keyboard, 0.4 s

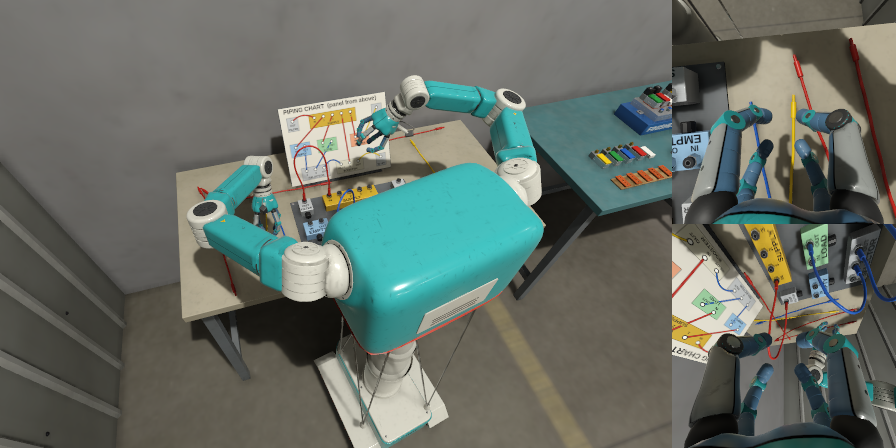R 95 751 913, -57 82 3, -62 -41 -67, 39, tips 0 -26 123, 27 0 123, 0 26 123, -27 0 123. L -213 974 734, 8 88 -47, -58 -34 -74, 40, tips 0 26 123, 26 0 123, 0 -27 123, -27 0 123. Base. Camera 1075, 1 79 62, 100 -1 0

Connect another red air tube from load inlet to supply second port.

R> d79 r11 s27 q4 l3 L> a29 f19 s62 k12 q15 l4
